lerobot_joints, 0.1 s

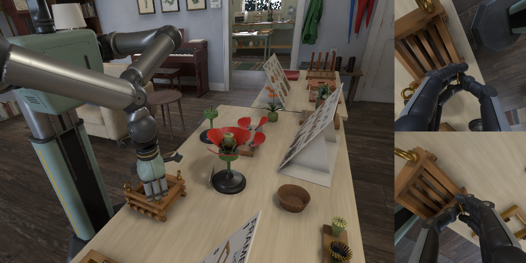R joints 109 25 -130 96 -57 14 -158, 551 -172 109, 0 1 -100, 73 -69 -1, 0, tips 0 -6 144, 23 -1 145, 0 8 148, -23 2 145. L joints 97 4 -108 100 -72 3 155, 437 -41 109, 0 0 -100, -86 52 0, 0, tips 0 3 143, 23 5 141, 0 -10 147, -23 3 142. Torso joints 742. Base. Camera 919 -588 607, -39 79 -48, 91 41 -7
{"right_j1.pos": 108.7, "right_j2.pos": 25.3, "right_j3.pos": -129.7, "right_j4.pos": 96.2, "right_j5.pos": -56.8, "right_j6.pos": 13.6, "right_j7.pos": -157.6, "right_grip.pos": 0, "right_thumb_x.pos": 0.0, "right_thumb_y.pos": -5.6, "right_thumb_z.pos": 143.6, "right_index_x.pos": 23.0, "right_index_y.pos": -0.7, "right_index_z.pos": 144.8, "right_middle_x.pos": 0.0, "right_middle_y.pos": 8.4, "right_middle_z.pos": 147.8, "right_ring_x.pos": -23.0, "right_ring_y.pos": 1.8, "right_ring_z.pos": 144.7, "left_j1.pos": 96.9, "left_j2.pos": 3.6, "left_j3.pos": -108.2, "left_j4.pos": 100.2, "left_j5.pos": -71.5, "left_j6.pos": 3.3, "left_j7.pos": 155.0, "left_grip.pos": 0, "left_thumb_x.pos": 0.0, "left_thumb_y.pos": 2.7, "left_thumb_z.pos": 142.7, "left_index_x.pos": 23.0, "left_index_y.pos": 5.1, "left_index_z.pos": 141.4, "left_middle_x.pos": 0.0, "left_middle_y.pos": -9.6, "left_middle_z.pos": 147.1, "left_ring_x.pos": -23.0, "left_ring_y.pos": 3.0, "left_ring_z.pos": 141.7, "t1.pos": 741.5, "forward.pos": 0.0, "left.pos": 0.0, "turn_left.pos": 0.0}

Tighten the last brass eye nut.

{"right_j1.pos": 106.8, "right_j2.pos": 26.2, "right_j3.pos": -127.3, "right_j4.pos": 95.5, "right_j5.pos": -58.8, "right_j6.pos": 12.4, "right_j7.pos": -144.1, "right_grip.pos": 0, "right_thumb_x.pos": 0.0, "right_thumb_y.pos": 1.3, "right_thumb_z.pos": 140.3, "right_index_x.pos": 23.0, "right_index_y.pos": -2.5, "right_index_z.pos": 143.8, "right_middle_x.pos": 0.0, "right_middle_y.pos": -1.2, "right_middle_z.pos": 144.2, "right_ring_x.pos": -23.0, "right_ring_y.pos": 0.0, "right_ring_z.pos": 143.8, "left_j1.pos": 98.8, "left_j2.pos": 3.1, "left_j3.pos": -110.9, "left_j4.pos": 100.3, "left_j5.pos": -68.5, "left_j6.pos": 4.7, "left_j7.pos": 130.5, "left_grip.pos": 0, "left_thumb_x.pos": 0.0, "left_thumb_y.pos": -15.5, "left_thumb_z.pos": 131.0, "left_index_x.pos": 23.0, "left_index_y.pos": 7.1, "left_index_z.pos": 141.0, "left_middle_x.pos": 0.0, "left_middle_y.pos": 6.0, "left_middle_z.pos": 140.7, "left_ring_x.pos": -23.0, "left_ring_y.pos": 5.0, "left_ring_z.pos": 141.0, "t1.pos": 744.3, "forward.pos": 0.1, "left.pos": -0.2, "turn_left.pos": 0.0}
